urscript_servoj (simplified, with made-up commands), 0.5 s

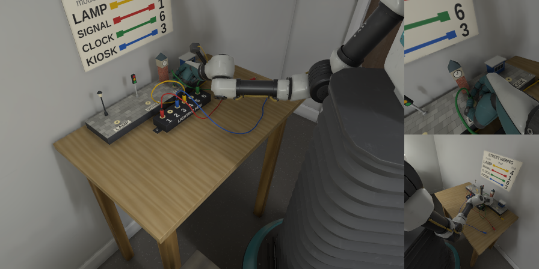R joints 14 8 73 -35 -38 117, 594 -359 44, 76 17 -63, 21 -98 -2, 1, tips 20 36 107, 19 58 108, 7 45 63, -10 43 56, -22 42 51. Torso joints 389. Base. Camera 362 514 633, 11 -72 -69, -99 -14 -1
servoj([0.2360, 0.1430, 1.2691, -0.6109, -0.6620, 2.0429])
rq_move(253)
set_thumb([0.020, 0.036, 0.107])
set_index([0.019, 0.058, 0.108])
set_middle([0.007, 0.045, 0.063])
set_ring([-0.010, 0.043, 0.056])
set_little([-0.022, 0.042, 0.051])
set_torso([0.389])
set_base([0.000, 0.000, 0.0000])

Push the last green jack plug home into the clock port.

servoj([0.3478, 0.1025, 1.2805, -0.5329, -0.9923, 1.8047])
rq_move(235)
set_thumb([0.020, 0.031, 0.107])
set_index([0.019, 0.063, 0.108])
set_middle([0.007, 0.044, 0.062])
set_ring([-0.010, 0.043, 0.055])
set_little([-0.021, 0.041, 0.051])
